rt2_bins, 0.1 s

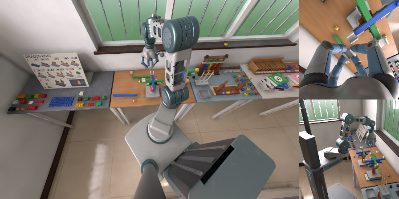R 479 -235 977, 1 0 -100, 41 91 0, 24, tips 0 -22 156, 22 0 156, 0 22 156, -21 0 156. Base. Head -36 61. Camera -8 124 1529, 39 -29 -88, -59 -80 0

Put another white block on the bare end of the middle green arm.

0 110 123 128 128 128 128 240 128 128 128 128 128 128 128 128 128 128 128 128 128 128 128 128 128
